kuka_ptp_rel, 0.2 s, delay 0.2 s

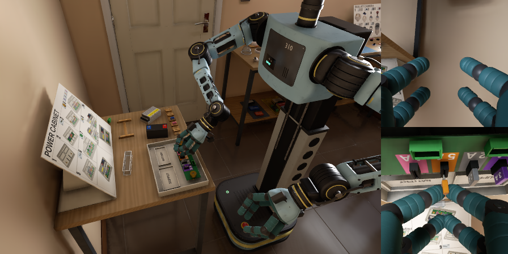R joints 66 15 -106 98 12 -75 15, 501 22 66, 74 7 -67, -4 100 7, 0, tips 18 -7 129, 19 8 131, -19 4 130, -19 -5 130. L joints 102 117 -128 127 56 -22 -75, 423 411 151, 76 -13 -64, 17 99 0, 30, tips 19 23 131, 19 -23 131, -19 -24 131, -19 23 131. Torso joints 768. Base. Camera 678 656 733, -25 -73 -64, -95 31 2

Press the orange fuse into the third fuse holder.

R: PTP_REL {A1 -0.38, A2 0.01, A3 -0.20, A4 -0.65, A5 -0.41, A6 0.61, A7 0.15}
L: PTP_REL {A1 0.11, A2 -0.10, A3 -0.08, A4 -0.03, A5 -0.11, A6 -0.07, A7 0.15}
